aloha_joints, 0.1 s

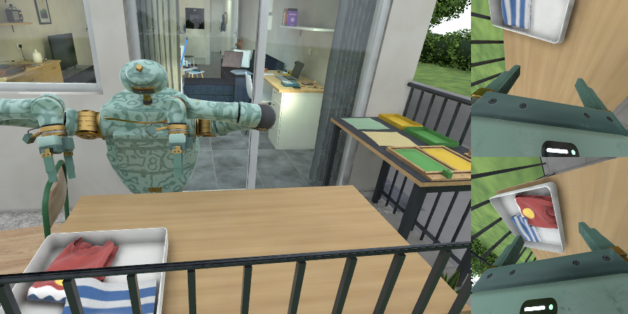R joints 144 64 -100 132 127 -94 7, 469 -219 1009, 41 16 -90, -91 1 -42, 110. L joints 130 38 -83 127 132 -117 38, 469 127 1010, 42 0 -91, -91 1 -42, 110. Torso joints 176. Base. Camera 1296 179 1461, -89 14 -43, 13 99 4
[2.267, 0.672, -1.453, 2.223, 2.300, -2.045, 0.655, 1.00, 2.511, 1.110, -1.738, 2.305, 2.218, -1.647, 0.114, 1.00, 0.176, 0.000, 0.000, 0.000]

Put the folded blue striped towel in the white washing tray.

done
